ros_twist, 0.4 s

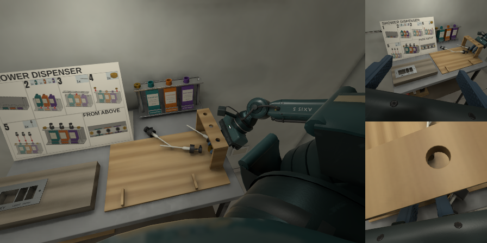R 314 -382 37, 32 50 -80, 84 -55 -1, 26. L 262 330 405, 62 -72 -32, -79 -59 -18, 110. Base. Head -40 44. Camera 92 -53 534, 55 -46 -69, -64 -77 0

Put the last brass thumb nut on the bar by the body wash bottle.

right_twist: {linear: {x: -0.045, y: -0.072, z: 0.135}, angular: {x: 0.00, y: 0.00, z: 0.00}}
right_gripper: {position: 0.000}
left_twist: {linear: {x: 0.000, y: 0.000, z: 0.000}, angular: {x: 0.00, y: 0.00, z: 0.00}}
left_gripper: {position: 0.110}
cmd_vel: {linear: {x: 0.000, y: 0.000}, angular: {z: 0.000}}
head: {pan: 0.00, tilt: 0.00}
